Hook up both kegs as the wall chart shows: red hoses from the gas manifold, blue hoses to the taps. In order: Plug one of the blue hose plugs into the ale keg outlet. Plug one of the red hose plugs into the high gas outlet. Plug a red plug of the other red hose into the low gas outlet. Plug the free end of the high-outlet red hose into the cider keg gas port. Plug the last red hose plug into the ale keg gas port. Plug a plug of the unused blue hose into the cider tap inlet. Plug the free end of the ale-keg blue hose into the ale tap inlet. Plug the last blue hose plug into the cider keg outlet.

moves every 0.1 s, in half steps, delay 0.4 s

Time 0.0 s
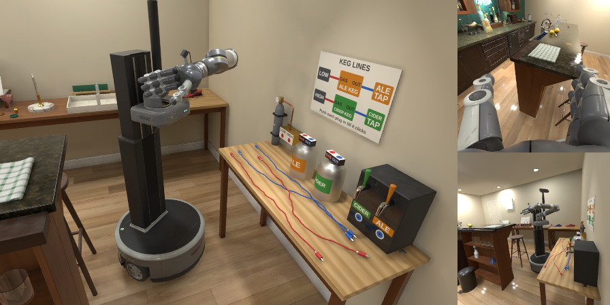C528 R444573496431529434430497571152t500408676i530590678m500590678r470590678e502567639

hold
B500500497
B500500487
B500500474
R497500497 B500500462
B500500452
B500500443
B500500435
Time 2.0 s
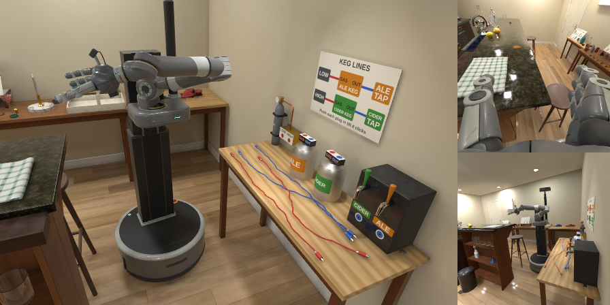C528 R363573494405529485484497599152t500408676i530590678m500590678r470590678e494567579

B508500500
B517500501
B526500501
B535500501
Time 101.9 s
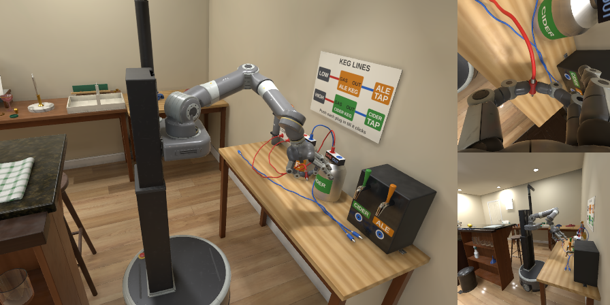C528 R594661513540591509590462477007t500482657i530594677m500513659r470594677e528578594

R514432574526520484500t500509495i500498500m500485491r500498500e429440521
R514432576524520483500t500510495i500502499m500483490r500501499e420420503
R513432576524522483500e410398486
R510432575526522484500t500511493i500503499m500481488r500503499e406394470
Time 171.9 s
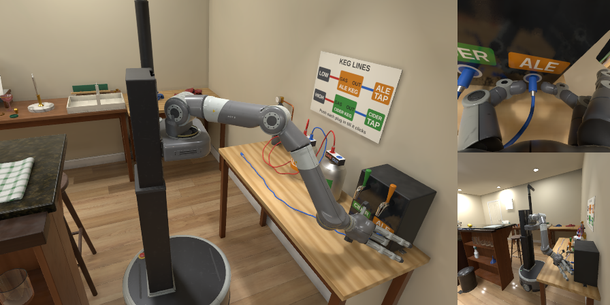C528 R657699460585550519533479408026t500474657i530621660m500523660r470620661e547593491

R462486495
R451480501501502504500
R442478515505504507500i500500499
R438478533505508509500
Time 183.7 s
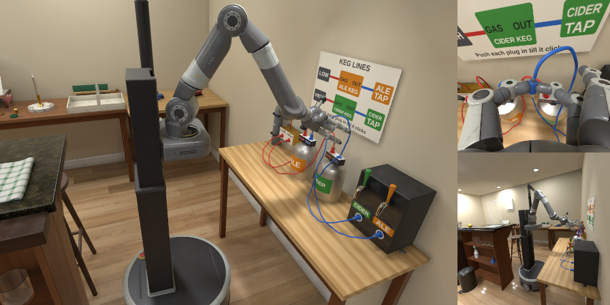C528 R622620555578542546542519411007t500482657i530594676m500513659r470594676e508516525

R525540487498494490500t500521487m500467476
R516534496t500518490i500497501m500471481r500497502
R511524500499500498500t500515492i500494502m500475485r500495502
R504514501t500512494m500480489r500495502
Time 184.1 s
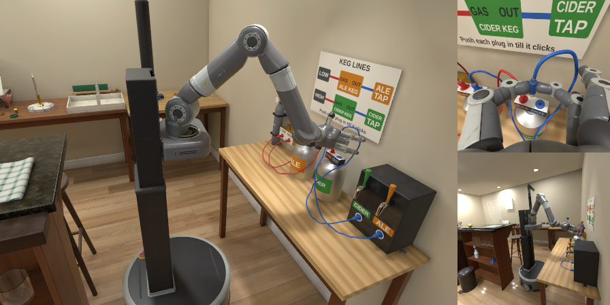C528 R633631544576531557558505419007t500482657i530594676m500513659r470594676e526531516

R503508501t500511495i500499501m500482490r500499500
Ri500502499r500502499
Ri500503499r500503499
hold
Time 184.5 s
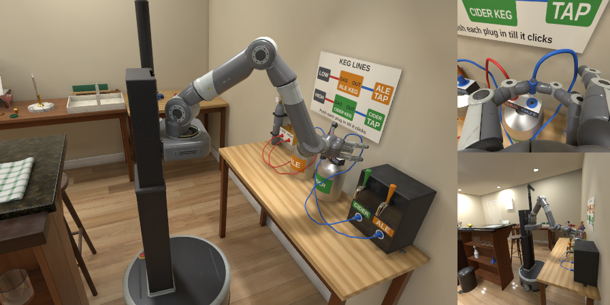C528 R639640541576527560562500422007t500482657i530592677m500513660r470592677e533539513

Ri500503499r500503499
hold
hold
hold
R497502499
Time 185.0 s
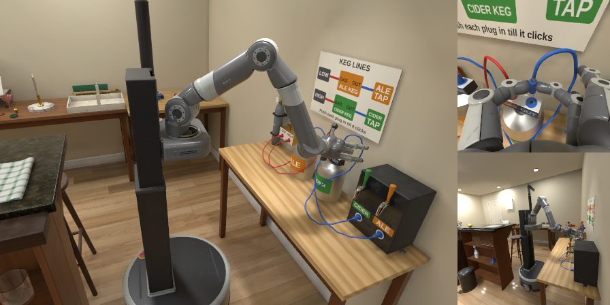C528 R639641541576527560562500421008t500482658i530593677m500513661r470593677e533540513

R497506499499500498500
R500510500501500496500
R500512500
R499512498501500497500
R497510499501500496500
R498510501
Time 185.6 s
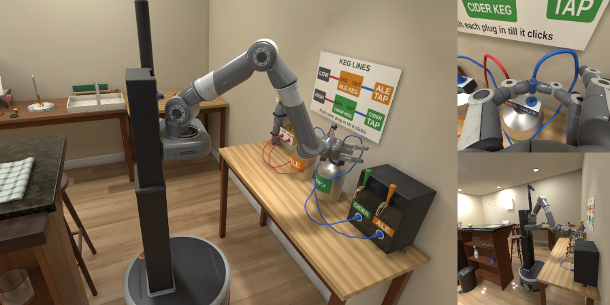C528 R639641541576526560562500421008t500482658i530594677m500513661r470594676e534540513

R498512501499500498500
R500512500501500497500
R500510500501500497500
R498510501
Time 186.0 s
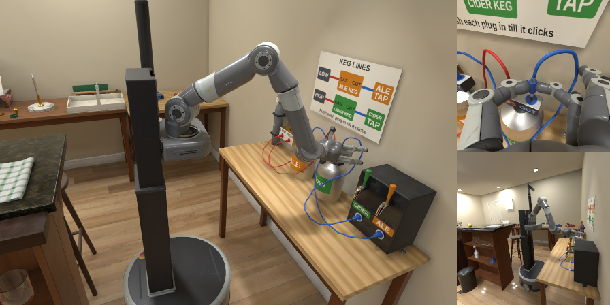C528 R638644541577524560562498421008t500482658i530594677m500513661r470594676e535543511

R498508501
R500508500
R500510500
R500510500e506506506
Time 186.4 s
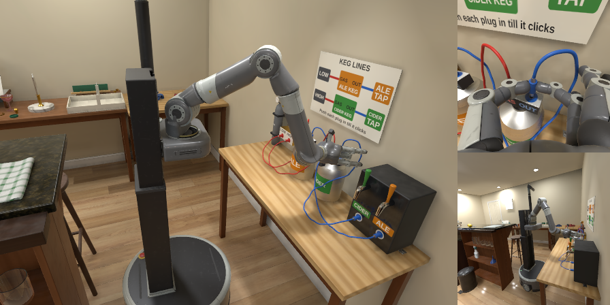C528 R638646541577522560562497421008t500482658i530594677m500513661r470594676e537545510

R500510500
Rt500513492m500478486
R500508500t500515491m500475484
R500508500t500518489m500472480
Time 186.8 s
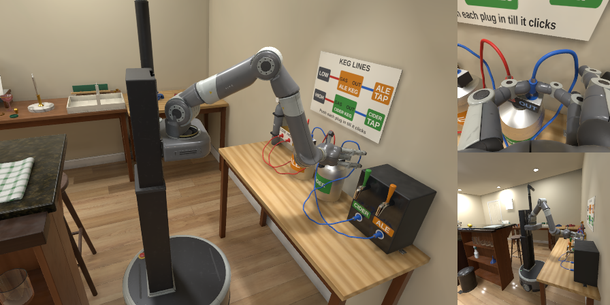C528 R638648541577522560562497421008t500482658i530594677m500513661r470594676e537547510

Rt500520488m500469478
Rt500522486m500467475
Rt500522485m500465473
Rt500523485
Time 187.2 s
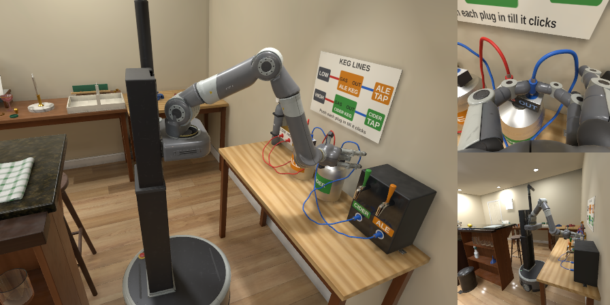C528 R638649541577522560562497421007t500482658i530594677m500513660r470594676e538547511

R500504500
R497508499
R497514499
R499516498
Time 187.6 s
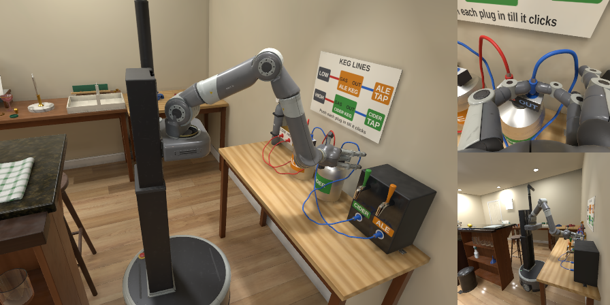C528 R638650541577522560562497421007t500482658i530594677m500513660r470594676e538548510

R497520499
R497524499
R497526499
R497522497
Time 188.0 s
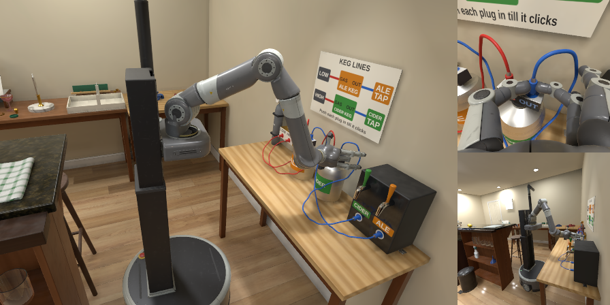C528 R638650541577522560562497422007t500483658i530594677m500513660r470594676e539548510

R497524497
hold
R497518497
R497506499
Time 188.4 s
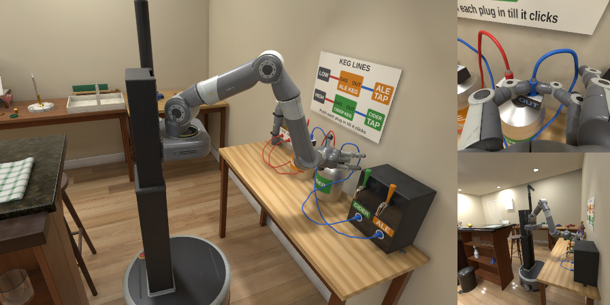C528 R638652541577521560562497422007t500483658i530594677m500513660r470594676e540550510

R497502499
hold
hold
R500500500
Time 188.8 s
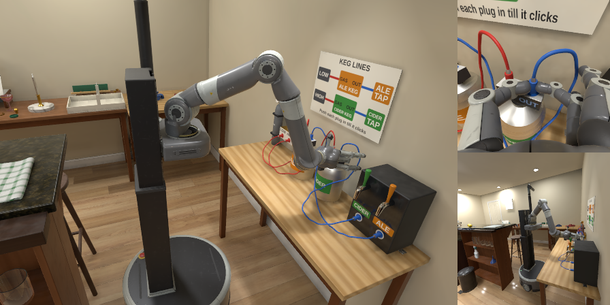C528 R638652541577522560562497422007t500483658i530594677m500513660r470594676e540550510

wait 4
Rt500515490i500507497m500474481r500507497
R498502501t500496499i500517491m500498495r500520489
Rt500482502i500522487m500519501r500522487
R498502501t500479502i500519488m500524501r500520486
Rt500481502i500515488m500525503r500514489
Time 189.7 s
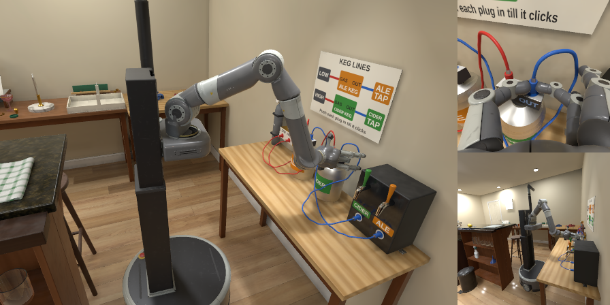C528 R638651541577522560562497421007t500483658i530594676m500513661r470594676e539549510

Rt500491500i500510492m500511501
Rt500497500m500502500
hold
hold
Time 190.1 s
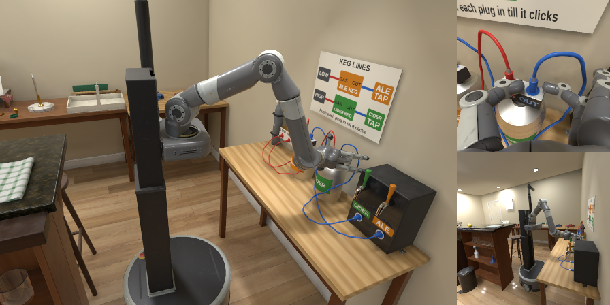C528 R638652541577522560562497421039t500468659i530617663m500530661r470618662e539549510

hold
R497498499
R494496496
R485492488
R476488481
R465484472499502503500
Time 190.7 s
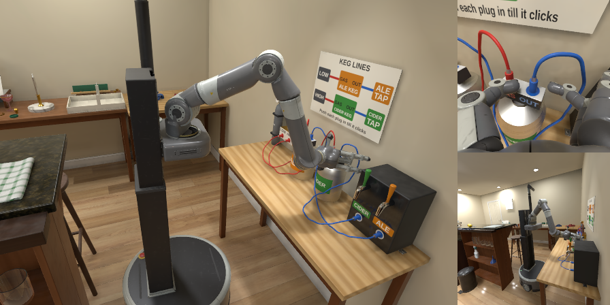C528 R638652541577522560562497421051t500462659i530625657m500536661r470624657e539549510

R453482464
R438484457498504505500
R429488451496508508500e463458492
R424492449495510510500e461456499
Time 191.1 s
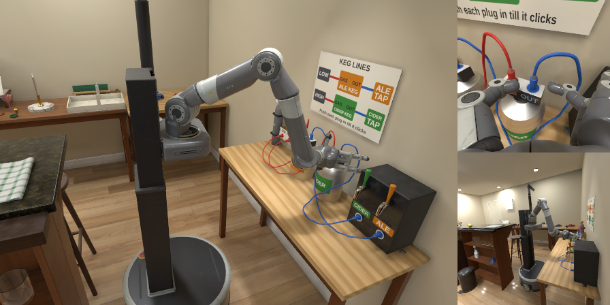C528 R636650539577522560562497421051t500462660i530625657m500536661r470624657e537547508

R423498447495512515500e458454502
R427500444492516520500
R430502442490520520500
R435502445491520522500
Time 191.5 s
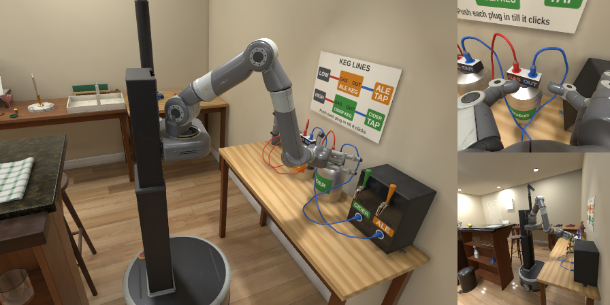C528 R622647529579527556558498419051t500462660i530625657m500536661r470624657e530538506

R441502447489520523500
R451502452490518520500
R460502461493516517500
R474502475494512513500
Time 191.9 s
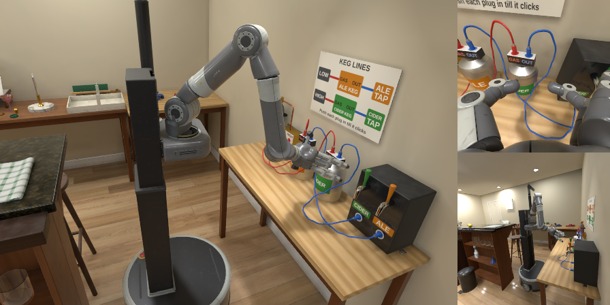C528 R607646518580538546549500413051t500462660i530625657m500536661r470624657e520527507

R484500485495506508500
R493500492498502505500
hold
hold
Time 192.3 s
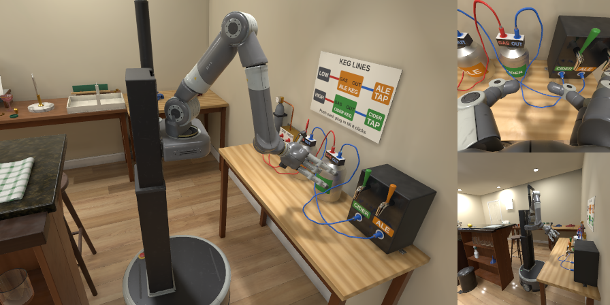C528 R595647507579552531536501407051t500462660i530625657m500536661r470624657e511519511

hold
hold
hold
hold
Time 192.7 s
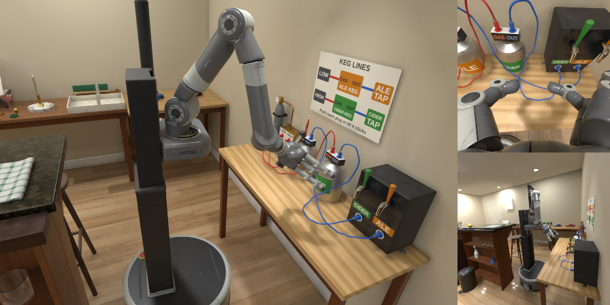C528 R592647504578557526532500405051t500462660i530625657m500536661r470624657e508518512

hold
hold
hold
hold
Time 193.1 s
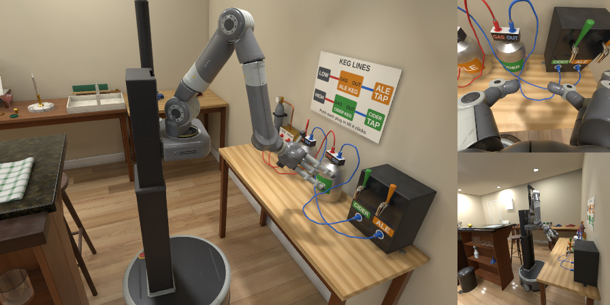C528 R592647504578557526532500405051t500462660i530625657m500536661r470624657e508518512

hold
hold
hold
hold
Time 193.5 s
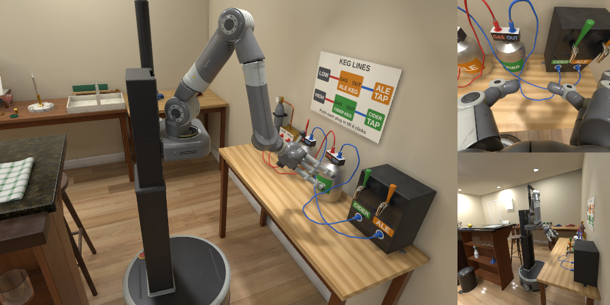C528 R592647504578557526532500405051t500462660i530625657m500536661r470624657e508518512

done
